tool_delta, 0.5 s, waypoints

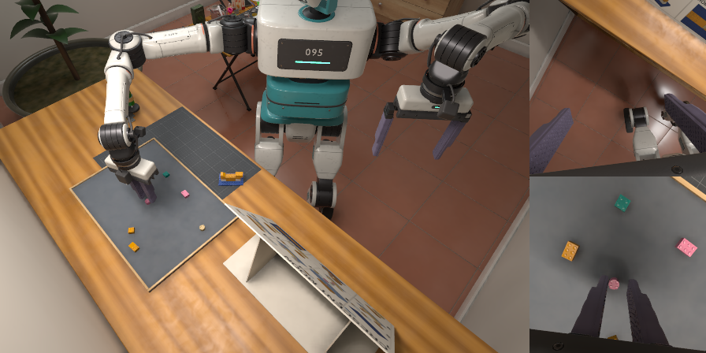R -357 825 549, 0 100 0, 93 0 -38, 27. L 327 567 502, 0 100 0, -100 0 7, 128. Base. Camera 1665, 0 80 60, 100 0 0

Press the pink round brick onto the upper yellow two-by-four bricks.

R497497503500499497500 L500500500 B500500500
